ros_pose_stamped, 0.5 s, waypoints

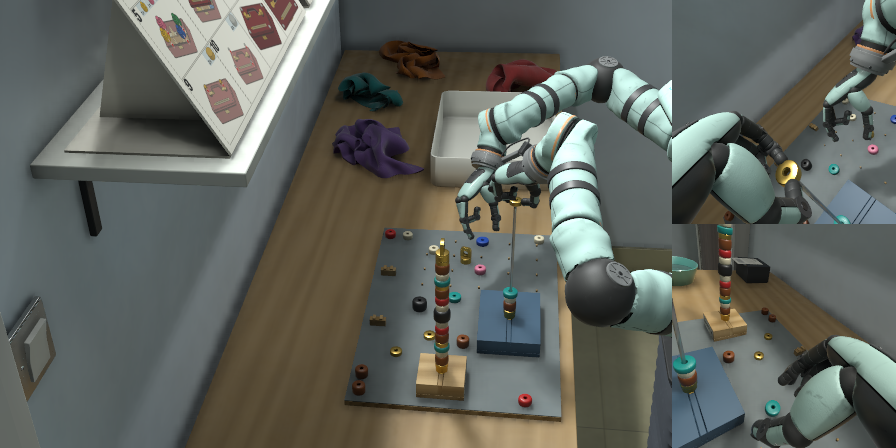R 557 -119 148, -30 41 -86, 83 55 -3, 26, tips 12 13 105, 13 66 106, 5 36 62. L 503 1 279, -7 -25 -97, -96 28 0, 9, tips 14 -22 90, 15 -52 92, 6 -37 56. Base. Camera 516 1463 1176, 17 -83 -54, -98 -17 -5
right_pose: {position: {x: 0.5575, y: -0.1186, z: 0.1482}, orientation: {x: -0.460, y: -0.848, z: -0.114, w: 0.238}}
right_gripper: {position: 0.0258}
right_thumb: {thumb_x: 0.0122, thumb_y: 0.0126, thumb_z: 0.1047}
right_index: {index_x: 0.0127, index_y: 0.0655, index_z: 0.1058}
right_middle: {middle_x: 0.0048, middle_y: 0.0365, middle_z: 0.0619}
left_pose: {position: {x: 0.5027, y: 0.0014, z: 0.2791}, orientation: {x: 0.596, y: -0.793, z: 0.078, w: 0.104}}
left_gripper: {position: 0.0095}
left_thumb: {thumb_x: 0.0144, thumb_y: -0.0223, thumb_z: 0.0905}
left_index: {index_x: 0.0151, index_y: -0.0520, index_z: 0.0917}
left_middle: {middle_x: 0.0055, middle_y: -0.0369, middle_z: 0.0560}
base: {forward: 0.0000, left: 0.0000, turn_left: 0.000}

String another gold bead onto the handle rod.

right_pose: {position: {x: 0.5576, y: -0.1185, z: 0.1481}, orientation: {x: -0.460, y: -0.848, z: -0.114, w: 0.238}}
right_gripper: {position: 0.0261}
right_thumb: {thumb_x: 0.0124, thumb_y: 0.0122, thumb_z: 0.1046}
right_index: {index_x: 0.0127, index_y: 0.0650, index_z: 0.1058}
right_middle: {middle_x: 0.0048, middle_y: 0.0369, middle_z: 0.0617}
left_pose: {position: {x: 0.5017, y: -0.0006, z: 0.2187}, orientation: {x: 0.574, y: -0.762, z: 0.178, w: 0.241}}
left_gripper: {position: 0.0065}
left_thumb: {thumb_x: 0.0140, thumb_y: -0.0233, thumb_z: 0.0898}
left_index: {index_x: 0.0158, index_y: -0.0477, index_z: 0.0900}
left_middle: {middle_x: 0.0055, middle_y: -0.0369, middle_z: 0.0561}
